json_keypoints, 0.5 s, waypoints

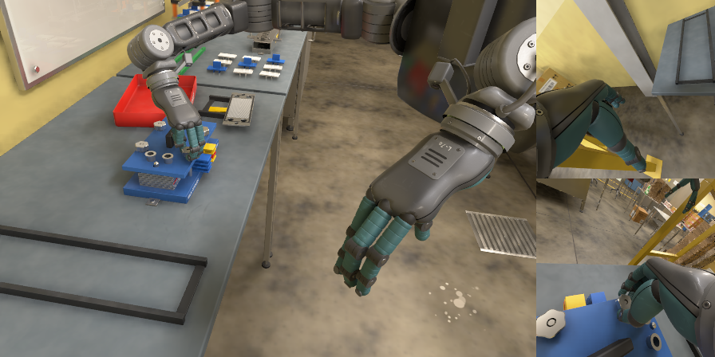R 515 -289 84, -1 0 -100, -11 99 0, 21, tips 13 29 124, 24 64 126, 6 65 124, -10 43 55. L 496 235 229, 0 0 -100, -100 0 0, 96, tips 15 12 123, 21 -106 124, 4 -106 125, -12 -107 122. Base. Camera 792 433 533, -46 -69 -56, -85 53 5
{"right": {"points": [515.9, -289.3, 204.3, 517.0, -309.0, 84.2, 512.6, -268.6, 84.4], "thumb": [12.6, 28.7, 123.7], "index": [24.3, 64.0, 125.8], "middle": [5.8, 64.6, 124.2], "ring": [-10.3, 43.3, 55.3]}, "left": {"points": [496.5, 235.2, 349.0, 438.5, 235.3, 229.0, 554.5, 235.3, 229.0], "thumb": [15.1, 12.0, 123.1], "index": [21.1, -105.7, 124.2], "middle": [4.0, -106.2, 125.3], "ring": [-12.5, -106.9, 121.5]}, "base": [0.0, 0.0, 0.000]}

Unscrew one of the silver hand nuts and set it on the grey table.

{"right": {"points": [516.2, -291.1, 201.4, 518.5, -315.6, 81.4, 511.3, -266.7, 81.5], "thumb": [12.7, 22.9, 123.9], "index": [24.8, 68.9, 125.8], "middle": [5.7, 69.5, 124.5], "ring": [-10.3, 42.5, 55.8]}, "left": {"points": [496.3, 234.8, 348.8, 438.2, 234.8, 228.9, 554.2, 234.8, 228.8]}}
